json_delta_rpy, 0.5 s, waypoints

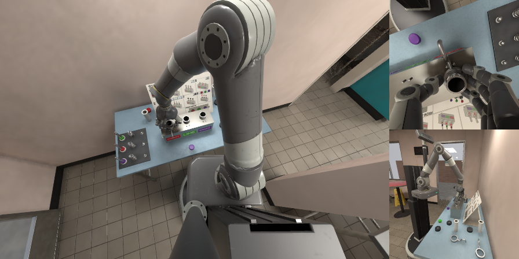R 398 306 142, -1 5 -100, 9 99 5, 51, tips 0 -35 176, 30 26 176, 0 40 178, -30 27 176. Base. Head 0 63. Camera 3 156 844, 45 0 -89, -1 -100 0

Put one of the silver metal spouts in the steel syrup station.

{"arm": {"position": {"x": 0.0, "y": 0.3, "z": 1.2}, "rotation": {"roll": 0.2, "pitch": 0.1, "yaw": 0.0}, "grip": 0.37, "thumb": {"thumb_x": 0.0, "thumb_y": -3.8, "thumb_z": 0.2}, "index": {"index_x": 0.0, "index_y": 2.9, "index_z": 0.2}, "middle": {"middle_x": 0.0, "middle_y": 3.6, "middle_z": 0.0}, "ring": {"ring_x": 0.0, "ring_y": 3.0, "ring_z": -0.1}}, "base": {"forward": 0.1, "left": 0.0, "turn_left": 0.0}}
